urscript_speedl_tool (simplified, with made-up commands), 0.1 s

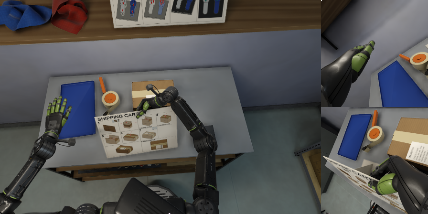R -109 999 441, -59 49 -64, -34 57 75, 0, tips 17 38 124, 25 52 126, 4 51 124, -13 48 122, -27 49 110. L -462 965 408, -3 86 50, 5 50 -86, 28, tips 56 -104 74, 26 -140 101, 4 -153 102, -17 -145 97, -40 -124 84. Base. Camera 1237, 1 90 44, 100 -1 0

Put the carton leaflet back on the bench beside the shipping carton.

right: speedl(in_tool([0.000, 0.000, 0.000, 0.00, 0.00, 0.00]), a=5)
right: rq_move(255)
right: set_thumb([0.001, -0.061, 0.012])
right: set_index([0.005, 0.057, 0.011])
right: set_middle([-0.001, 0.023, 0.004])
right: set_ring([-0.001, 0.028, 0.004])
right: set_little([-0.001, 0.025, 0.000])
left: speedl(in_tool([0.000, 0.000, 0.000, 0.00, 0.00, 0.00]), a=5)
left: rq_move(180)
left: set_thumb([0.000, 0.000, 0.000])
left: set_index([0.000, 0.000, 0.000])
left: set_middle([0.000, 0.000, 0.000])
left: set_ring([0.000, 0.000, 0.000])
left: set_little([0.000, 0.000, 0.000])
set_base([0.000, 0.000, 0.00])
